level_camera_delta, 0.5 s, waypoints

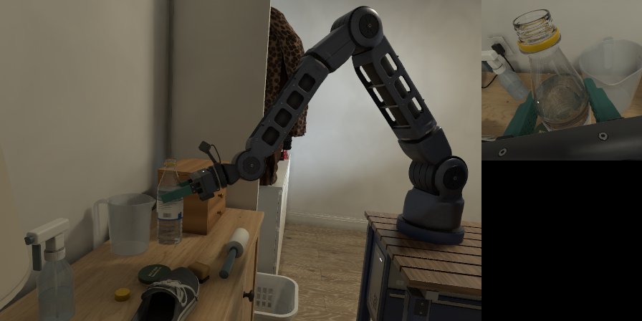R -175 224 781, -91 34 -24, -24 7 97, 58. Camera 406, 1 16 99, 100 -6 0

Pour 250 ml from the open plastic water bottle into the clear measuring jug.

R450497449454505490495
